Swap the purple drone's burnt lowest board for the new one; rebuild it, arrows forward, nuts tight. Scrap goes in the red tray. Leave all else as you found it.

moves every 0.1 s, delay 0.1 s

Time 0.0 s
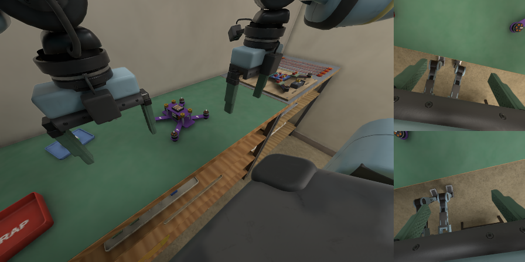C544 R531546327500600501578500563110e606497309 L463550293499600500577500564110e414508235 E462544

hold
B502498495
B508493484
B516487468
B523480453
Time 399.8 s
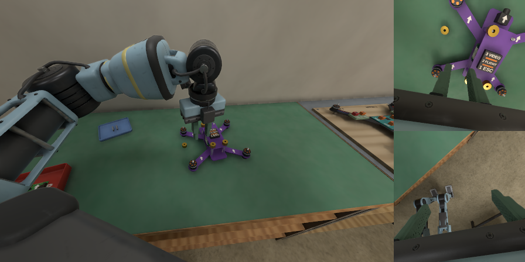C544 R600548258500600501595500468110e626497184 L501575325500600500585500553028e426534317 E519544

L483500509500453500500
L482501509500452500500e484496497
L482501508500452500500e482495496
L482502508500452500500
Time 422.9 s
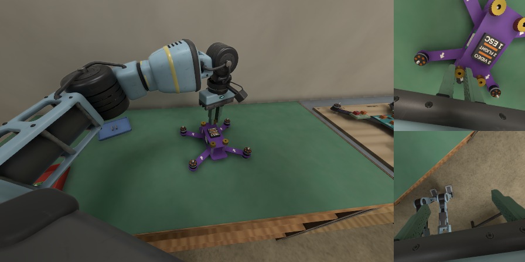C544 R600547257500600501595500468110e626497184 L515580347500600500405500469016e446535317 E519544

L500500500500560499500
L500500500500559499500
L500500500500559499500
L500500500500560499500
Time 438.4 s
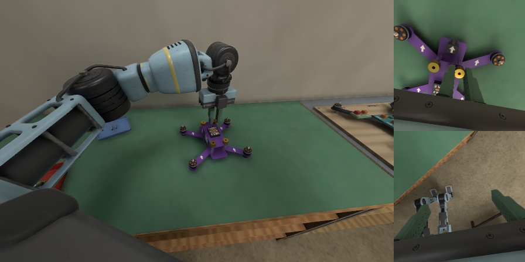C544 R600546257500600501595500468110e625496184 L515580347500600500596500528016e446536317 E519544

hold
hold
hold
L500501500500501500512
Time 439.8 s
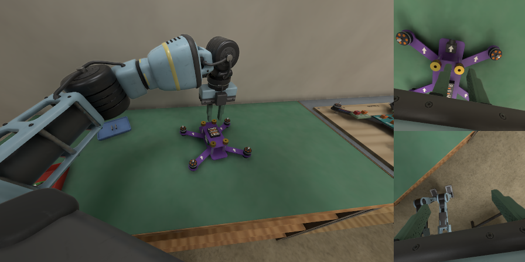C544 R600546257500600501595500468110e625497184 L515574348500600500596500527028e446532316 E519544

L481475522500459500500
L475483529500457500500
L473489531500460501500
L476491528500464501500
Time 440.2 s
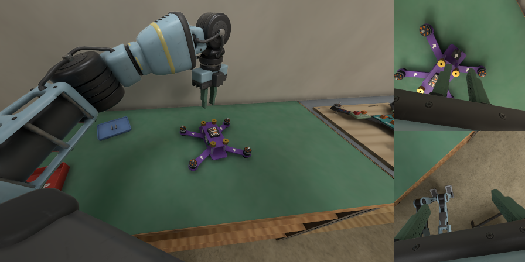C544 R600546257500600501595500468110e625497184 L506564358500600500563500577028e444528316 E519544

L482494521500472500500
L488495514500481500500
L494497507500490500500
L498499503
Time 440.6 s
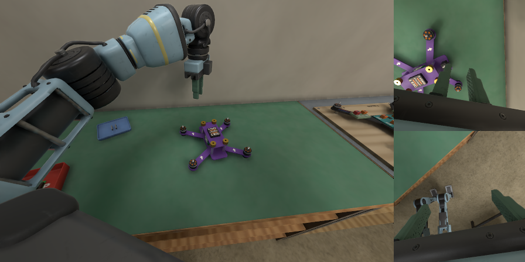C544 R600546257500600501595500468110e625497184 L499561366500600500531500595028e444526316 E519544

hold
hold
hold
hold
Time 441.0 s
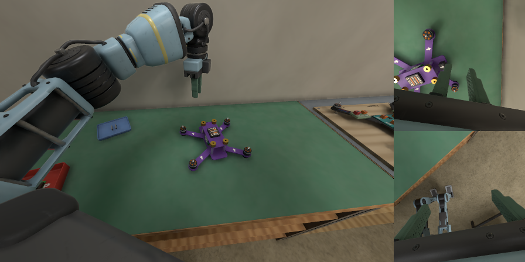C544 R600546257500600501595500468110e625497184 L499561366500600500530500595028e444526316 E519544

hold
hold
hold
hold
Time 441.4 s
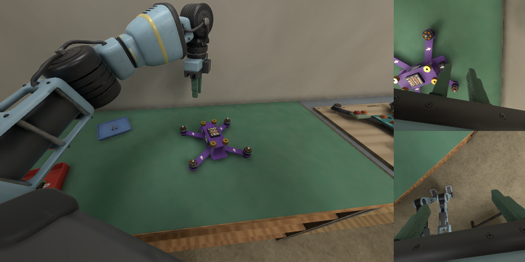C544 R600546257500600501595500468110e625497184 L499561366500600500530500595028e444526316 E519544

hold
hold
hold
hold
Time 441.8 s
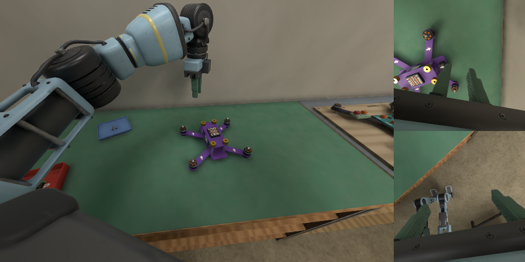C544 R600546257500600501595500468110e625497184 L499561366500600500530500595028e444526316 E519544

done
